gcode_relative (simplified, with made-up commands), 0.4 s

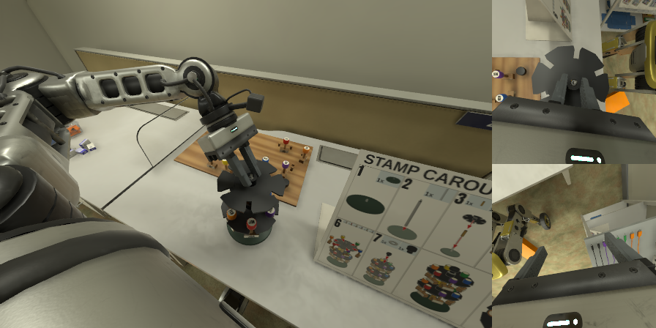R 57 -572 282, 0 0 -100, 0 -100 0, 110. L 316 158 211, -7 -56 -82, -99 12 0, 24. Base. Head 31 45. Camera 110 43 481, 61 37 -70, 52 -85 0

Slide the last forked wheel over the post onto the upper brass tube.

T2 G91 G1 X0.1 Y-0.2 Z-4.0 A0.0 B0.0 C0.0 S44.4
